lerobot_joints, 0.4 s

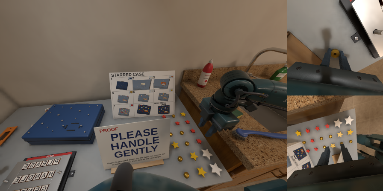R joints 88 80 -83 137 -87 93 -33, 303 -291 194, 0 0 -100, -100 1 0, 35. L joints 87 94 -117 84 94 -59 116, 300 604 16, 1 -1 -100, -80 -60 0, 25. Torso joints 408. Base. Camera 114 -14 548, 77 -12 -62, -16 -99 0
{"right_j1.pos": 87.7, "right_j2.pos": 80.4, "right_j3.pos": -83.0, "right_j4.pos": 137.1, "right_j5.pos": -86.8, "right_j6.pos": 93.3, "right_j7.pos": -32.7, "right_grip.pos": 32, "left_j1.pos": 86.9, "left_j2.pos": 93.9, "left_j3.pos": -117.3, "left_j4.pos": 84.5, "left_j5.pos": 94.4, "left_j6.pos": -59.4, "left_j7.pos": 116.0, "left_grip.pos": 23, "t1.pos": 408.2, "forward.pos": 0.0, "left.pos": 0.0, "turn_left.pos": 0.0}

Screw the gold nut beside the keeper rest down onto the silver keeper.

{"right_j1.pos": 87.7, "right_j2.pos": 80.5, "right_j3.pos": -83.0, "right_j4.pos": 137.1, "right_j5.pos": -86.8, "right_j6.pos": 93.3, "right_j7.pos": -32.7, "right_grip.pos": 32, "left_j1.pos": 88.6, "left_j2.pos": 96.9, "left_j3.pos": -112.9, "left_j4.pos": 87.5, "left_j5.pos": 92.1, "left_j6.pos": -65.4, "left_j7.pos": 118.4, "left_grip.pos": 1, "t1.pos": 408.2, "forward.pos": -0.1, "left.pos": 0.1, "turn_left.pos": 0.0}
